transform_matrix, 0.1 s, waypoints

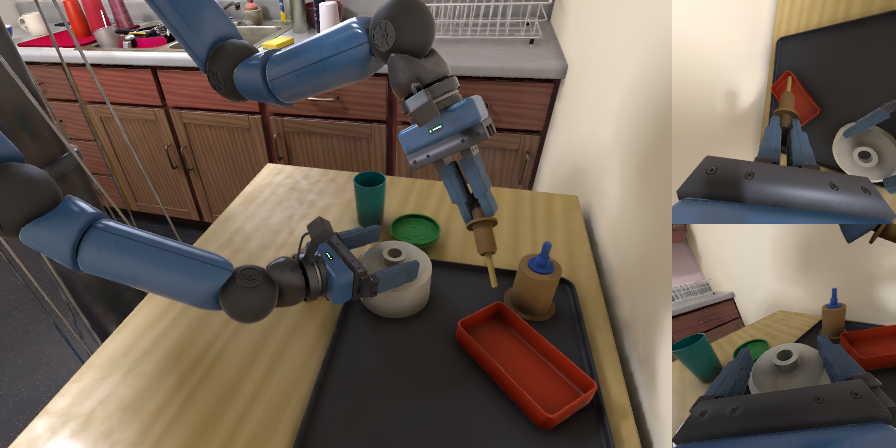R 646 90 99, 55 83 -14, 83 -55 0, 90. L 763 74 222, 55 -22 -80, -83 -11 -54, 14. Base. Camera 820 -355 512, -41 69 -60, 88 47 -6
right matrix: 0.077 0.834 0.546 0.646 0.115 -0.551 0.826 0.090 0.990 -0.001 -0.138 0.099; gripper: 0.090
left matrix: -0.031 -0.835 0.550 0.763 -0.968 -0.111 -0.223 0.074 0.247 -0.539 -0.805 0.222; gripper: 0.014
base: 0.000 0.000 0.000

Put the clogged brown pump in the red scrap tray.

right matrix: 0.076 0.835 0.545 0.646 0.114 -0.551 0.827 0.090 0.991 -0.001 -0.137 0.098
left matrix: 0.262 -0.799 0.541 0.789 -0.837 -0.467 -0.284 0.069 0.480 -0.379 -0.791 0.223; gripper: 0.007
